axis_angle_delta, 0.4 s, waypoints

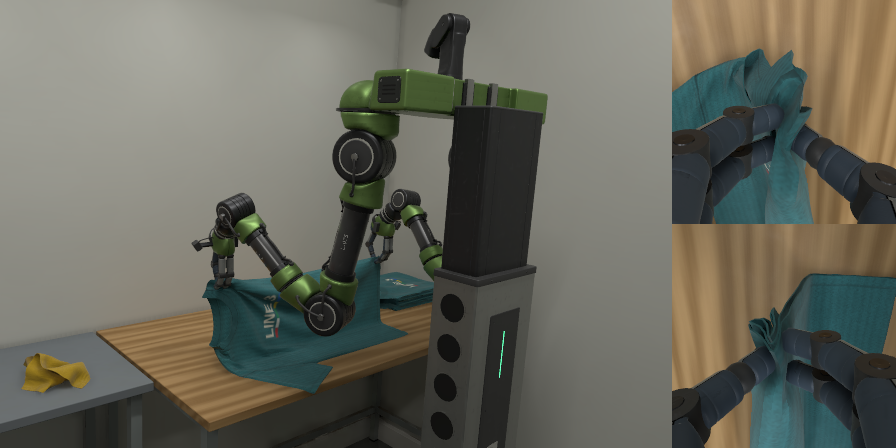R 471 -263 1034, 14 1 -99, -99 -10 -14, 2, tips 0 -13 145, 12 6 146, -12 7 146. L 481 346 1034, 13 -2 -99, 98 -17 13, 0, tips 0 9 145, 12 -8 146, -12 -9 146. Base. Camera -807 1124 1449, 72 -67 -16, -67 -74 5

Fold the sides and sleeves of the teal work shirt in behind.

right position: 3.2 0.0 -3.6; rotation: 0.13 0.73 -0.67 0.6; gripper: 0.0; thumb: 0.0 3.2 -1.9; index: 0.0 -2.4 -1.3; middle: 0.0 -2.5 -1.4
left position: 4.0 0.2 -3.6; rotation: 0.15 0.97 -0.20 0.6; gripper: 0.0; thumb: 0.0 -3.1 -2.0; index: 0.0 2.4 -1.4; middle: 0.0 2.5 -1.3
